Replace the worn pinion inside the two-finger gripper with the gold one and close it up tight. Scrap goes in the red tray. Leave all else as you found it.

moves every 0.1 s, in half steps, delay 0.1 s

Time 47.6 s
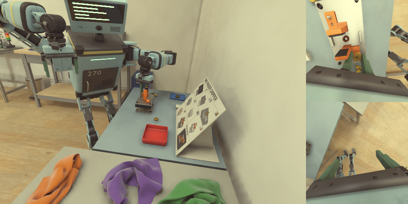C526 R399561436501600499420500441110e325500457 L492609507500600500409500542025e539557569

L501502502500384500500
L500502500500382500500e499498498
L500502500500382500490
L500502500500384500500
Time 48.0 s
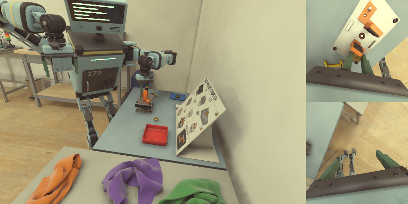C526 R399561436501600499420500440110e325500457 L492609507500600500408500460024e539557569

L500502500500386500500e501498502
L500502500500386500500
L500502500500400500510
L500502500500480500508
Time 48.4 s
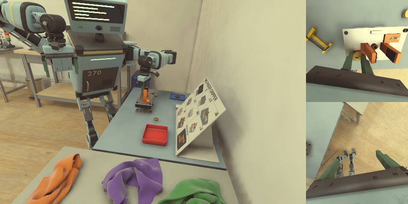C526 R399561436500600499420500441110e325500457 L492609507500600500471500404024e539557569

L500500500500566500500e499498498
L500500500500606500500
L500500500500614500500
L500500500500614500500e499498498
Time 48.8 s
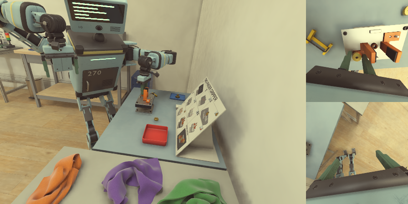C526 R399561436501600499420500441110e325500457 L492610507500600500457500410032e539557569

L500500500500612500500
L500500500500612500500
L500500500500614500500e499498498
L500500500500614500500
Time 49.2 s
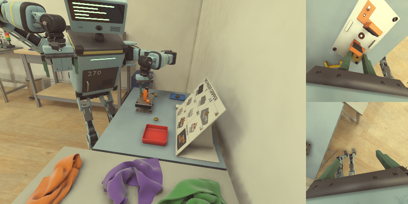C526 R399561436501600499420500441110e325500457 L492610507500600500401500483032e539558569

L500500500500614500500
L500500500500562500485
L500500500500472500500
L500500500500408500500e499494498
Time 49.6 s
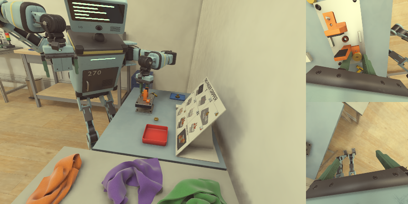C526 R399561436501600499420500441110e325500457 L492610507499600500414500552030e539558569

L500500500500388500500
L500500500500386500500
L500500500500386500500e500498500
L500500500500386500500
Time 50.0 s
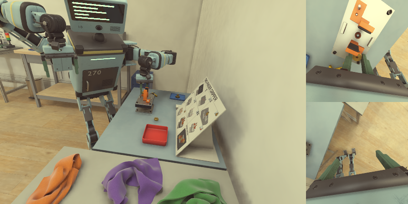C526 R399561436501600499420500441110e325500457 L492610507500600500401500489026e539558569

L500500500500388500500
L500500500500386500500e501498502
L500500500500386500500
L500500500500402500510
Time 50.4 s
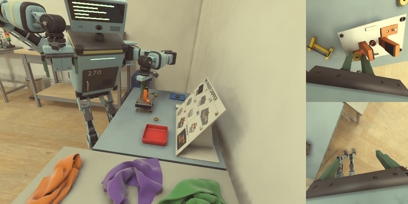C526 R399561436501600499420500441110e325500457 L492610507500600500452500412026e539557569

L500500500500482500506
L500500500500566500500e500496500
L500500500500606500500
L500500500500614500500
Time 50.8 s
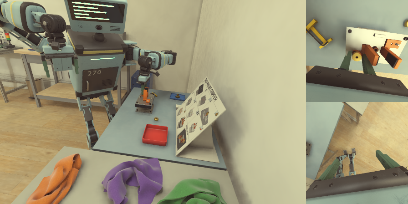C526 R399561436500600499420500441110e325500457 L492610507500600500477500403032e539557569

L500500500500614500500e500498500
L500500500500612500500
L500500500500612500500
L500500500502612499500
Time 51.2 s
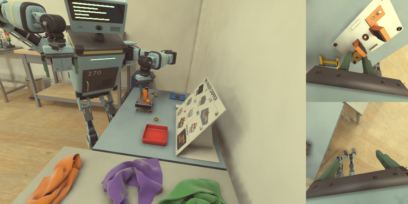C526 R399561436500600499420500441110e325500457 L492610507500600500407500463032e539557569

L500500500502614499500e499496496
L500500500500616500500
L500500500500562500485
L500500500500472500500
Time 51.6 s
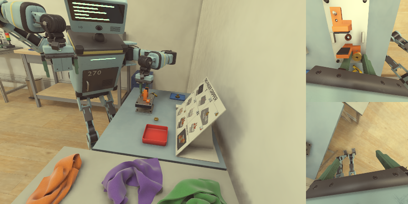C526 R399561436501600499420500441110e325500457 L492610507500600500411500546032e539557569

L500500500500408500500e500496500
L500500500500388500500
L500500500500388500500
L500500500500386500500
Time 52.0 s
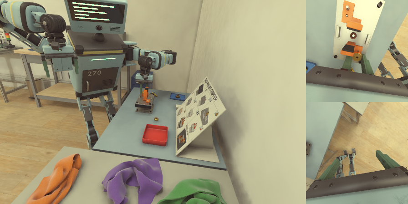C526 R399561436501600499420500441110e325500457 L492610507500600500400500500025e539557569

L502500499500386500500e500494500
L502500499500386500500
L500500500500386500500
L500500500500386500500
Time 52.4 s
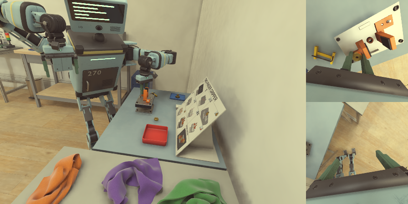C526 R399561436501600499420500441110e325500457 L492610507500600500434500425025e539557569

L500500500500402500510e500496500
L500500500500480500507
L500500500500566500500
L500500500500606500500
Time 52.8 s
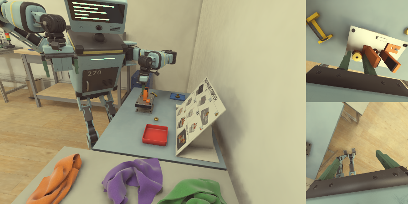C526 R399561436501600499420500441110e325500457 L492610507500600500485500401033e539557569

L500500500500614500500e500496500
L500500500500614500500
L500500500500614500500
L500500500500614500500
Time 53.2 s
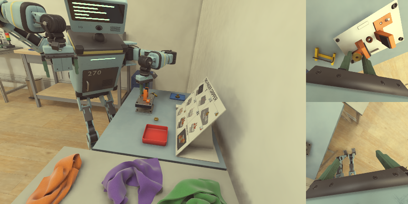C526 R399561436500600499420500441110e325500457 L492610507500600500417500444032e539557569

L500500500500614500500e500496500
L500500500500614500500
L500500500499614498500
L500500500499562498485
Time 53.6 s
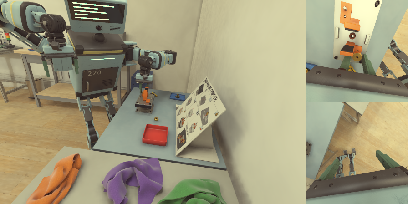C526 R399561436501600499420500441110e325500457 L492609507499600500403499526032e539557569

L501500502502472499500
L500500500500408500500e500494500
L500500500500388500500
L500500500500386500500
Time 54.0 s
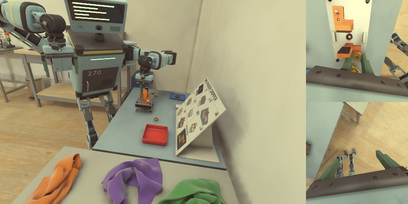C526 R399561436501600499420500441110e325500457 L492609507500600500402500521025e539557569

L500500500500386500500e501498502
L500500500500386500500
L500500500500386500500
L500500500498386501500e501498504
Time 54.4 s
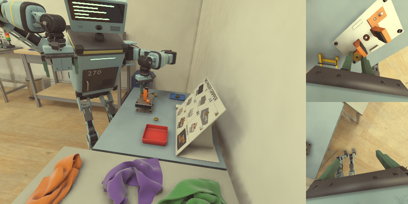C526 R399561436501600499420500441110e325500457 L492609507500600500420500440025e539557569

L500500500498394501500
L500500500500408500500
L500500500500446500500
L500500500500482500500
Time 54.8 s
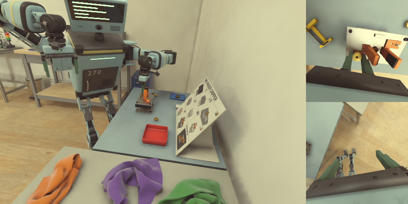C526 R399561436501600499420500441110e325499457 L492609507500600500478500402025e539557569

hold
hold
L500500500500548500510
L500500500500596500507e501496502
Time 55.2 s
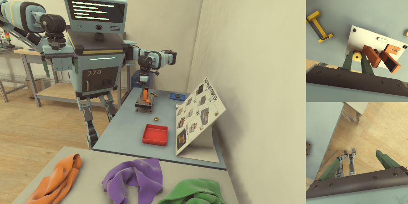C526 R399561436500600499420500441110e325499457 L492609507500600500494500400025e539557569

L500500500500614500500
L500500500500614500500
L500500500500614500500e500500500
L500500500500616500500
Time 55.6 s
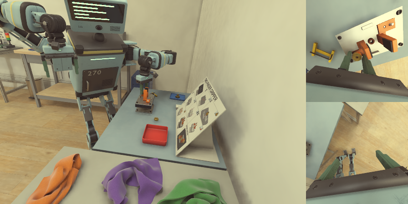C526 R399561436501600499420500441110e325500457 L492609507500600500425500434032e539557569

L500500500500616500500
L500500500500616500500e500498500
L500502500500616500500
L502500499500600500485
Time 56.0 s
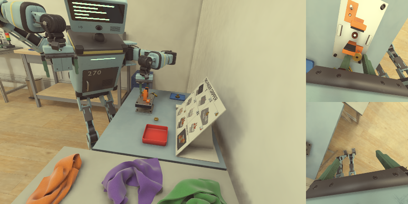C526 R399561436501600499420500441110e325500457 L492610507500600500401500515032e539557569

L502500499500520500500
L500500500500432500500e500494500
L500500500500394500500
L500500500500386500500
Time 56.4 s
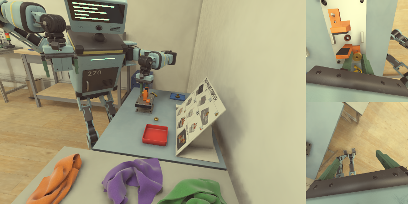C526 R399561436501600499420500441110e325500457 L492609507500600500409500541026e539557569

L500500500500386500500
L500500500500386500500e500496500
L500500500500388500500
L500500500500386500500
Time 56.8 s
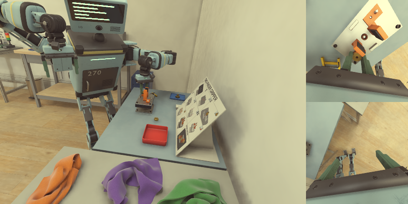C526 R399561436501600499420500441110e325500457 L492609507500600500414500449025e539557569

L500500500500386500500e500498500
L500500500500386500500
L500500500500438500510
L500500500500528500507
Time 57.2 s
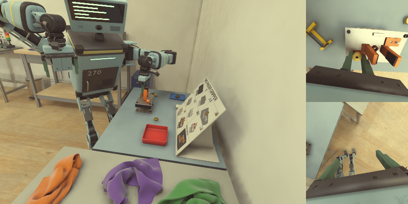C526 R399561436501600499420500441110e325500457 L492609507500600500482500402025e539557569

L500500500500592500500e501498502
L500500500500612500500
L500500500500612500500
L500500500500612500500e499498498
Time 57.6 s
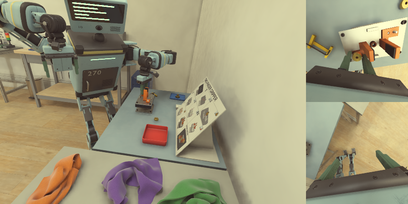C526 R399561436500600499420500441110e325500457 L492609507500600500439500421032e539557569

L500500500500614500500
L500500500500614500500
L500500500500614500500e499500498
L500500500500614500500
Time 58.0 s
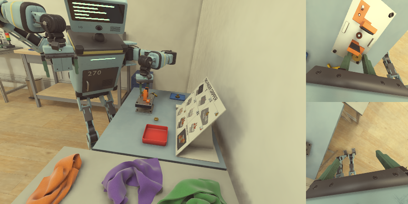C526 R399561436501600499420500441110e325500457 L492609507500600500400500494032e539557569

L500500500500598500485
L500502500500518500500
L500500500500434500500e500494500
L500500500500394500500
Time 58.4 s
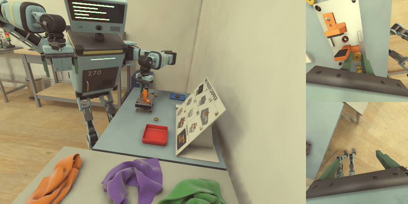C526 R399561436501600499420500441110e325500457 L492609507499600500412500548026e539558569

L500500500500386500500
L500500500500386500500
L500500500500386500500e500494500
L500500500500386500500
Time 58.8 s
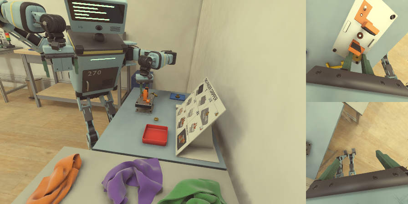C526 R399561436501600499420500441110e325500457 L492609507500600500405500468026e539558569

L500500500500386500500
L500500500501388502500
L500500500501388502500e500496500
L500500500500438500510
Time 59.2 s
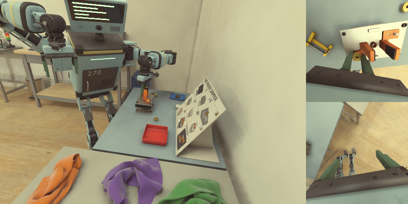C526 R399561436501600499420500441110e325500457 L492609507500600500462500408026e539557569

L500500500500526500506
L500500500500590500500
L500500500500612500500e501500502
L500500500500614500500
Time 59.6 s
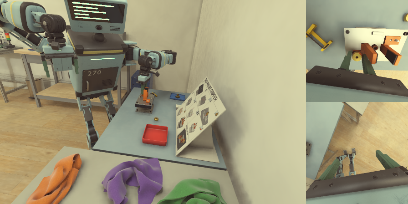C526 R399561436501600499420500441110e325500457 L492609507500600500458500409032e539557569

L500500500500614500500
L500500500499614498500e500498500
L500502500499614498500
L500500500500612500500
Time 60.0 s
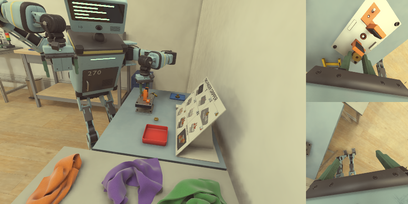C526 R399561436500600499420500441110e325500457 L492609507500600500404500473032e539557569

L500500500502614499500e499498496
L500500500502598499485
L500500500500518500500
L500500500500434500500
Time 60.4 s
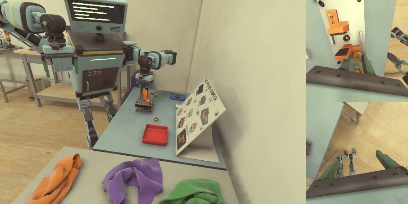C526 R399561436500600499420500441110e325500457 L492610507500600500414500551026e539557569

L500500500500394500500e500496500
L500498500500386500500
L502498499500386500500
L502500499500386500500
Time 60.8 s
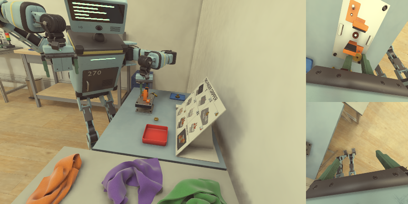C526 R399561436501600499420500441110e325500457 L492609507500600500401500489025e539557569

L500500500500386500500e500496500
L500500500500388500500
L500498500500388500500
L500498500500386500500e501496504
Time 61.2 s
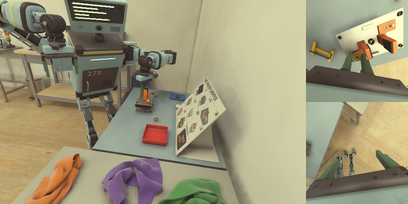C526 R399561436500600499420500441110e325500457 L492609507500600500434500424025e539557569

L500500500499436498510
L500500500499528498507
L498500501500592500500
L500500500500612500500
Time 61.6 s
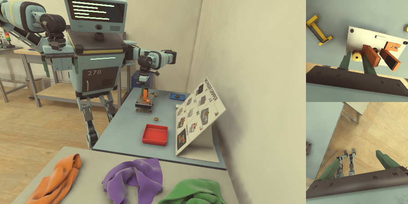C526 R399561436501600499420500441110e325499457 L492609507500600500477500403032e539557569

L500500500500612500500e501498502
L500500500500614500500
L500500500500614500500
L500500500500614500500e500498500
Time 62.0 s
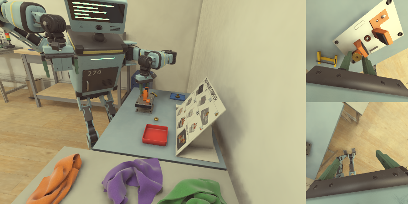C526 R399561436500600499420500441110e325500457 L492609507500600500417500444032e539557569

L501500502500612500500
L500500500500614500500
L500500500500600500485
L500500500502518499500e499496496
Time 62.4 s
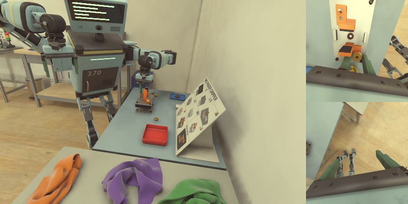C526 R399561436501600499420500441110e325500457 L492609507500600500407500536032e539557569

L500500500500434500500
L500500500500394500500
L500500500500386500500e500496500
L500500500500386500500
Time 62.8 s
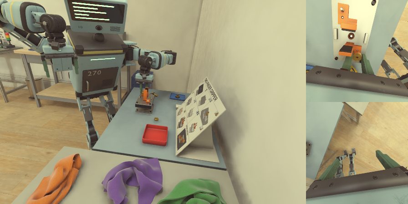C526 R399561436501600499420500441110e325500457 L492609507500600500401500510026e539558569

L500500500500386500500
L502500499500388500500
L502500499500388500500e500494500
L500500500500390500500
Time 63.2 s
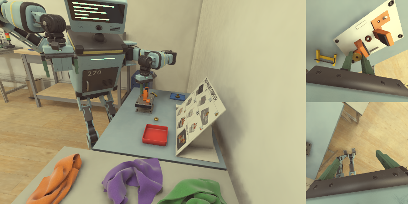C526 R399561436501600499420500441110e325500457 L492609507500600500427500432026e539558569

L500500500500396500500
L500500500500426500500
L500500500500466500500
hold
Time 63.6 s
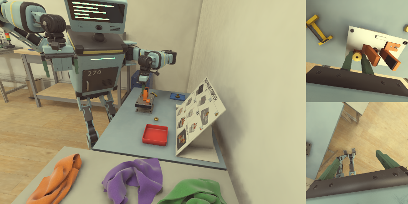C526 R399561436500600499420500441110e325500457 L492609507500600500490500401026e539557569

hold
L500500500500548500510e500494500
L500500500500596500506
L500500500500614500500
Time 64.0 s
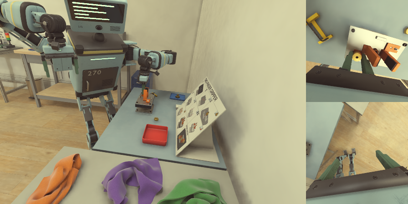C526 R399561436500600499420500441110e325500457 L492609507500600500480500402030e539557569

L500500500500616500500
L500500500500616500500e500498500
L500500500502614499500
L500500500502614499500
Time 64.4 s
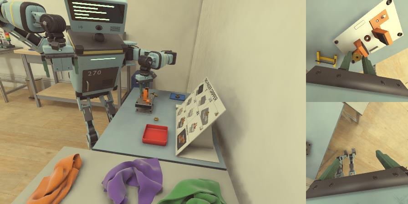C526 R399561436501600499420500441110e325500457 L492609507500600500418499443032e539557569

L500500500500614500500e499498498
L501500502500616500500
L500500500500600500485
L500500500500518500500
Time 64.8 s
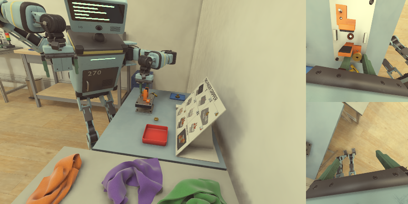C526 R399561436501600499420500441110e325500457 L492609507500600500403500525032e539557569

L500500500500434500500e499496498
L500500500500394500500
L500500500500386500500
L500500500500386500500e500496500
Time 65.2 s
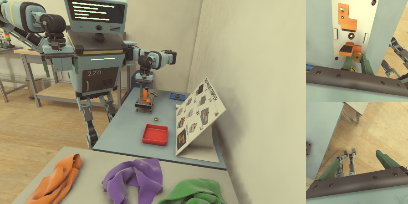C526 R399561436501600499420500441110e325500457 L492609507500600500401500511024e539557569

L500500500500386500490
L500500500500386500500
L500500500500386500500
L500500500500386500500e501496502
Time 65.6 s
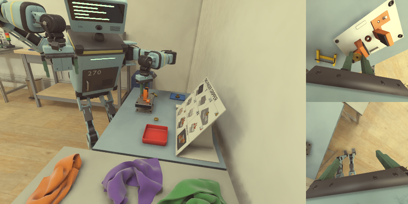C526 R399561436501600499420500441110e325500457 L492609507500600500427500432024e539557569

L500500500500386500500
L500500500500438500510
L500500500500528500508
L500500500500592500500e501498502
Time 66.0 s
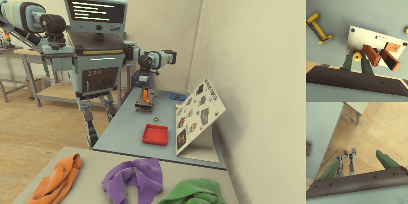C526 R399561436500600499420500441110e325500457 L492609507500600500488500401025e539557569

L500500500500610500500
L500500500500614500500
L500500500500614500500e499498498
L500500500500614500500
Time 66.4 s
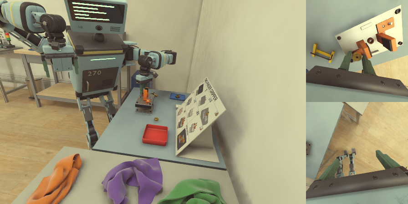C526 R399561436501600499420500441110e325500457 L492609507500600500424500436032e539557569

L500500500500612500500
L500500500500614500500e500500500
L500500500500614500500
L500500500500598500485
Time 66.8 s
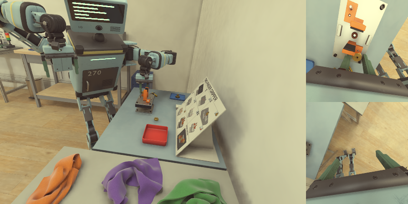C526 R399561436501600499420500441110e325500457 L492609507500600500400500504032e539557569

L500500500500518500500
L500500500500434500500e499494498
L500500500500394500500
L500500500500386500500
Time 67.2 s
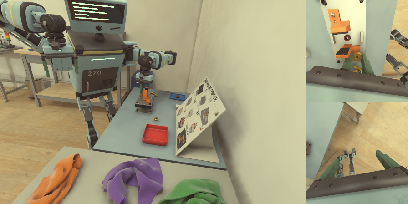C526 R399561436501600499420500441110e325500457 L492609507499600500405499531026e539557569

L500500500500386500500
L500500500500388500500e500496500
L500500500500388500500
L500500500500386500500
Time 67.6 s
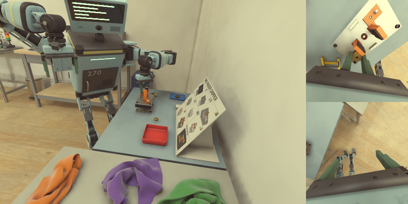C526 R399561436501600499420500441110e325500457 L492609507500600500414500449026e539557569

L500500500500386500500e501496502
L500500500501386502500
L500500500501436502510
L502500499500526500506
